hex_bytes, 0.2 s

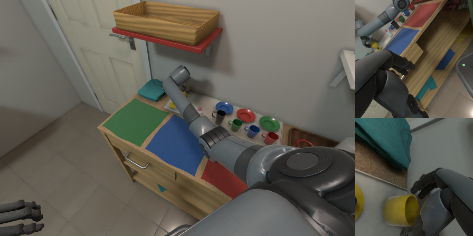R 36 545 720, 42 87 26, -46 -4 89, 69, tips 12 4 123, 27 90 125, 6 90 125, -14 43 57. L -370 421 20, 0 100 1, -79 0 -61, 96, tips 17 13 122, 29 -106 123, 6 -107 125, -18 -107 121. Base. Head -28 48. Camera 604, 0 74 67, 100 0 0

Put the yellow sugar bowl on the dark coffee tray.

8238018378107F980148F800800800800800800800800800800800800800800800800800800000800800800800800800800800800800800800800800800800800
